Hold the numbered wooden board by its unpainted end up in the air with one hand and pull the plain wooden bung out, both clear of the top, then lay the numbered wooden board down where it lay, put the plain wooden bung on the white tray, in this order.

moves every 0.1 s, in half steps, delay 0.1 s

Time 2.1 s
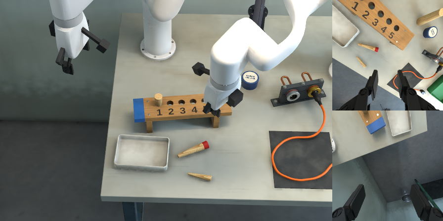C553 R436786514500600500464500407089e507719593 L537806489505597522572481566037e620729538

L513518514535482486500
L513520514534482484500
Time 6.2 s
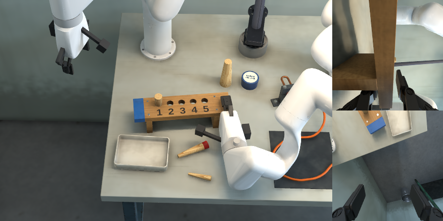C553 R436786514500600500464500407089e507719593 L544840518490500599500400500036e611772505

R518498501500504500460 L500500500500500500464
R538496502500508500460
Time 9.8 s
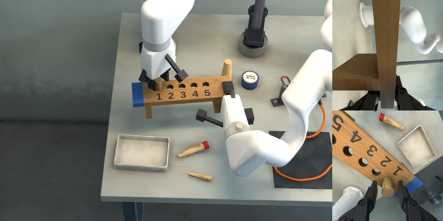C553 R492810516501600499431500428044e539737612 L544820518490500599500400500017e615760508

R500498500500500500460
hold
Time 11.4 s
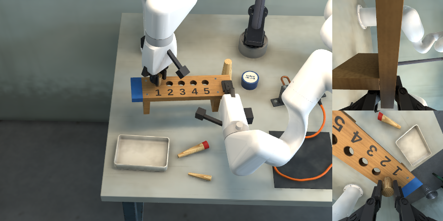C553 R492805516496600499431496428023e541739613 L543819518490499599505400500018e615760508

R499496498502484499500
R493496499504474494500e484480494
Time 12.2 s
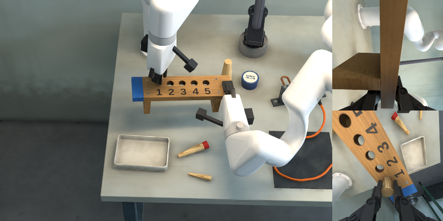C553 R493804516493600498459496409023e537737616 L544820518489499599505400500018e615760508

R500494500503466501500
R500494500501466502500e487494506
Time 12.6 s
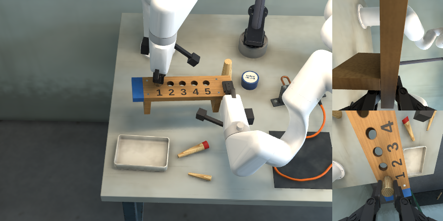C553 R493804516493600498483497401023e533734617 L544820518489499599504400500018e615760508

R501502502504464500500e484490503
R500502500503466501500
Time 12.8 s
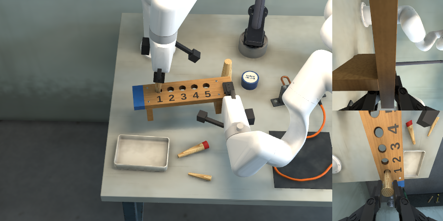C553 R493803516493600498496498400023e532734618 L544821518489500599499400500018e615760508

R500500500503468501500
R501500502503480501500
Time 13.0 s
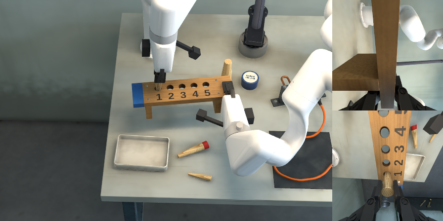C553 R493803516493600498509498400023e531733618 L544820518489500599500400500018e615760508

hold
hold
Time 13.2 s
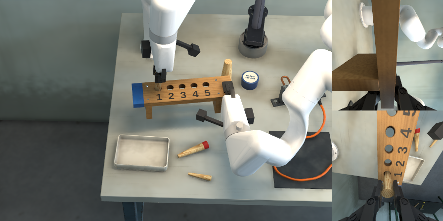C553 R493803516493600498517499402023e529732619 L544820518489500599500400500018e615760508

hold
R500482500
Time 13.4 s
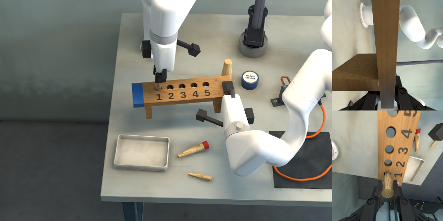C553 R493803516492600498518500402023e529732619 L544820518489500599500400500018e615760508

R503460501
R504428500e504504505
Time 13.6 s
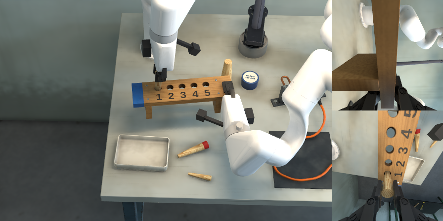C553 R493801516493600498517500402023e529732619 L544820518489500599500400500018e615760508

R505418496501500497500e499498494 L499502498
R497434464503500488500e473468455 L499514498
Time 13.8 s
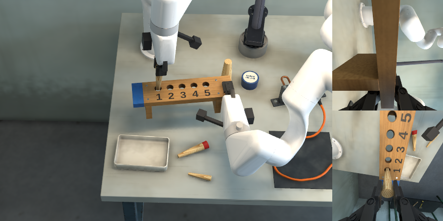C553 R494793516492600498518499402023e529732620 L544820518489500599500400500018e615760508

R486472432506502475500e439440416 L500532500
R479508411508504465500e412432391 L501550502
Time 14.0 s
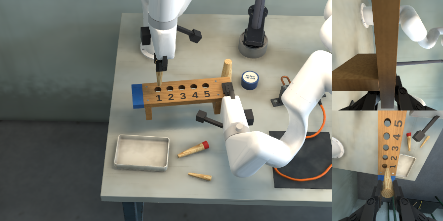C553 R493787511497600499518499402023e528730617 L544822517489500599500400500018e615760508

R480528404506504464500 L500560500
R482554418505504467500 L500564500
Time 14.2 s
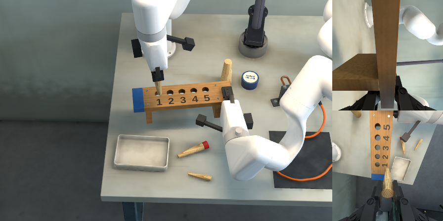C553 R491789502510599502516500401023e519723606 L544828518489500599500400500018e614763507

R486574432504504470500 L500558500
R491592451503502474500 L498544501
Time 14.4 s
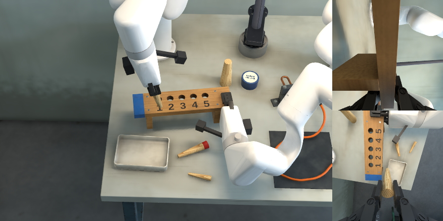C553 R489795494522598504515500401023e507718595 L544835518489500599500400500018e613768506

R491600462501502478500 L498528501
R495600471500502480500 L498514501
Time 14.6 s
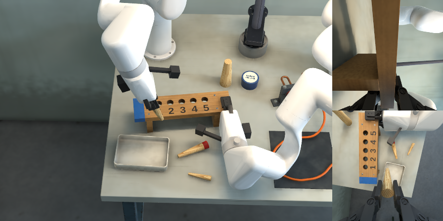C553 R488804489530595505514501401023e496717588 L544839518489500599500400500018e612772505

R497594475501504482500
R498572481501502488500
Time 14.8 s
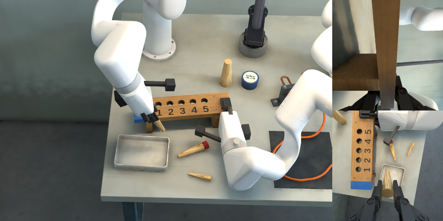C553 R488814486537593505514500401023e487718582 L544840518489500599501400500018e612773505

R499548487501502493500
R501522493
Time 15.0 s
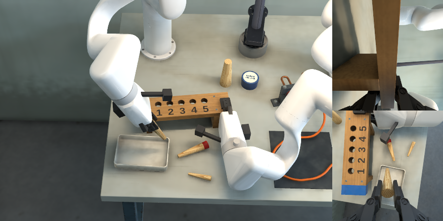C553 R487821484541591506513501401023e479720577 L544840518489500599501400500017e612773505

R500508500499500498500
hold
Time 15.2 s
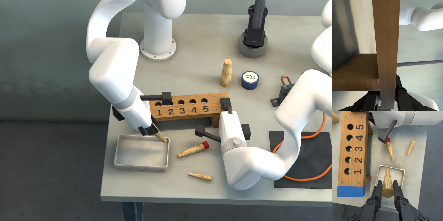C553 R487823484542591505512500401023e477720575 L544840518489500599501400500017e612773505

R500500500
hold
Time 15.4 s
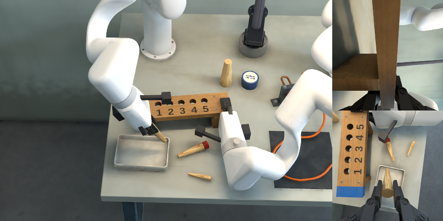C553 R487823484542591505513500401023e477720575 L544840518489500599501400500017e612773505

L502502499500500500518
hold
hold
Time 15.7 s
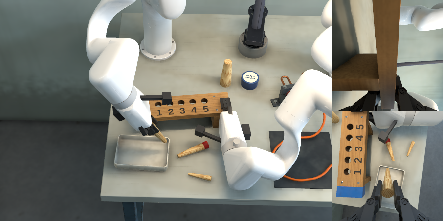C553 R488823484542591505513500401023e477720575 L544840518489500599500400500017e612773505

L502500499500500500500
L500500500
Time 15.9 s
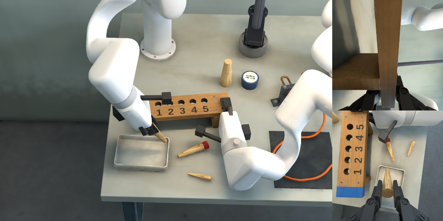C553 R488823484542591505513500401023e477720575 L544840518489500599500400500025e612773505

hold
hold
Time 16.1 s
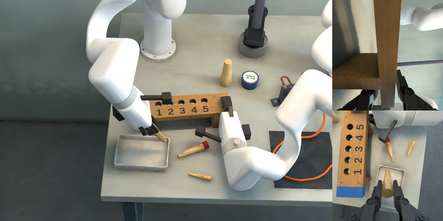C553 R488823484542591505513500401023e477720575 L544840518489500599500400500036e612773505

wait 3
R500512500499500503500
R503530501501500506500
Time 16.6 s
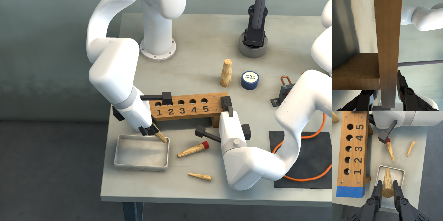C553 R488823484542591505513500401023e477720575 L544840518489500599500400500036e612773505

R505546502499500507500 L502498490
R503548501497500508500 L503498472
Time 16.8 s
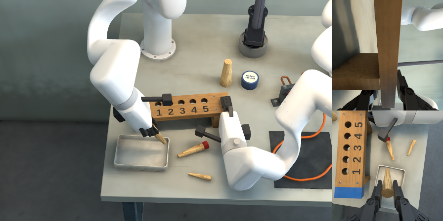C553 R488825484540591506513501401023e476721574 L544840518489500599500400500036e612773505

R498542501499500507500 L505498449
R491530500499500507500 L507496435
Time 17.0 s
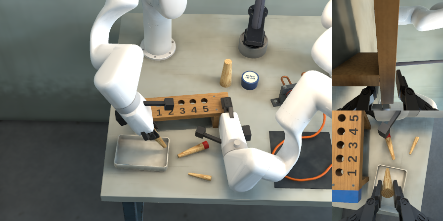C553 R488830484538592505513500401023e475721573 L544840515489500599500400500036e612774504

R473522495498500510500 L508484432
R458524495498500514500 L506462438
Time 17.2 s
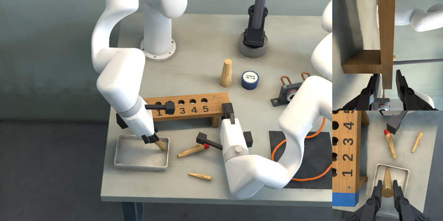C553 R487834484536593505513500401023e474722572 L545840509489500599500400500036e613779503

R448532493498500521500 L504438452
R446542494498500523500 L504422465
